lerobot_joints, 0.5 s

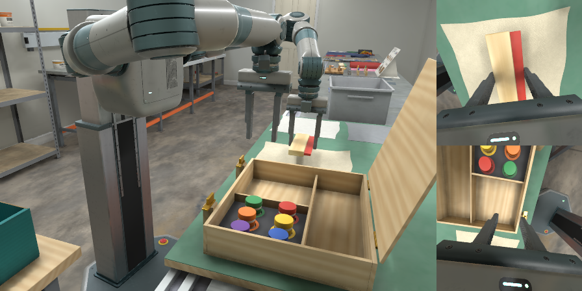R joints 101 27 -93 116 -81 87 -11, 504 -66 177, 0 -1 -100, -98 -18 0, 55. L joints 105 46 -120 117 -89 69 -12, 532 252 60, 0 0 -100, 99 17 0, 72. Torso joints 671. Base. Camera 809 -829 447, -46 82 -35, 87 50 1
{"right_j1.pos": 101.0, "right_j2.pos": 26.5, "right_j3.pos": -93.4, "right_j4.pos": 116.0, "right_j5.pos": -80.7, "right_j6.pos": 87.4, "right_j7.pos": -11.3, "right_grip.pos": 43, "left_j1.pos": 105.1, "left_j2.pos": 46.2, "left_j3.pos": -119.7, "left_j4.pos": 117.0, "left_j5.pos": -88.9, "left_j6.pos": 69.0, "left_j7.pos": -12.2, "left_grip.pos": 56, "t1.pos": 670.7, "forward.pos": 0.0, "left.pos": 0.0, "turn_left.pos": 0.0}

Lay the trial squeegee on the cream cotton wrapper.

{"right_j1.pos": 100.9, "right_j2.pos": 26.5, "right_j3.pos": -93.4, "right_j4.pos": 116.0, "right_j5.pos": -80.8, "right_j6.pos": 87.3, "right_j7.pos": -11.3, "right_grip.pos": 43, "left_j1.pos": 101.1, "left_j2.pos": 45.0, "left_j3.pos": -120.5, "left_j4.pos": 117.7, "left_j5.pos": -93.6, "left_j6.pos": 66.1, "left_j7.pos": -9.4, "left_grip.pos": 51, "t1.pos": 671.4, "forward.pos": -0.1, "left.pos": 0.1, "turn_left.pos": 0.0}
